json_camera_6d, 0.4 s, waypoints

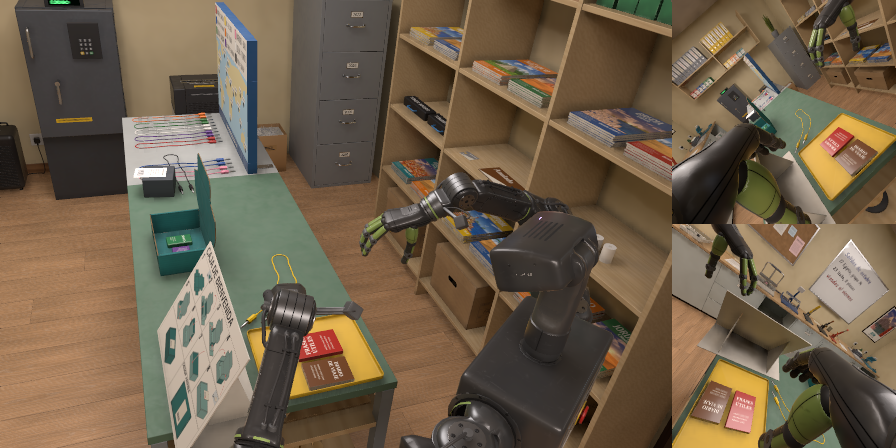R 115 71 1284, -33 82 47, -94 -23 -27, 84, tips 15 -3 124, 21 97 125, 4 96 126, -13 97 121, -28 97 106. L -82 195 1065, -9 69 72, 10 73 -68, 92, tips 15 7 124, 21 -97 127, 4 -102 125, -13 -102 122, -28 -100 105. Base. Camera 1899, 7 -85 -52
{"right": {"position": [0.115, 0.071, 1.284], "rotation": [0.117, 0.527, -0.842, -0.935, -0.226, -0.272], "gripper": 0.084, "thumb": [0.015, -0.003, 0.124], "index": [0.021, 0.097, 0.125], "middle": [0.004, 0.096, 0.126], "ring": [-0.013, 0.097, 0.121], "little": [-0.028, 0.097, 0.106]}, "left": {"position": [-0.082, 0.195, 1.065], "rotation": [0.990, -0.011, 0.139, 0.104, 0.726, -0.680], "gripper": 0.092, "thumb": [0.015, 0.007, 0.124], "index": [0.021, -0.097, 0.127], "middle": [0.004, -0.102, 0.125], "ring": [-0.013, -0.102, 0.122], "little": [-0.028, -0.100, 0.105]}, "base": [0.000, 0.000, 0.000]}

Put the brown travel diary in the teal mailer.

{"right": {"position": [0.114, 0.071, 1.284], "rotation": [0.117, 0.527, -0.842, -0.936, -0.226, -0.272], "gripper": 0.096, "thumb": [0.016, -0.033, 0.110], "index": [0.021, 0.127, 0.109], "middle": [0.004, 0.124, 0.113], "ring": [-0.013, 0.119, 0.112], "little": [-0.029, 0.113, 0.095]}, "left": {"position": [-0.082, 0.195, 1.065], "rotation": [0.990, -0.011, 0.139, 0.103, 0.726, -0.680], "gripper": 0.092, "thumb": [0.015, 0.007, 0.124], "index": [0.021, -0.101, 0.125], "middle": [0.004, -0.102, 0.125], "ring": [-0.013, -0.102, 0.122], "little": [-0.028, -0.101, 0.105]}, "base": [0.000, 0.000, 0.000]}
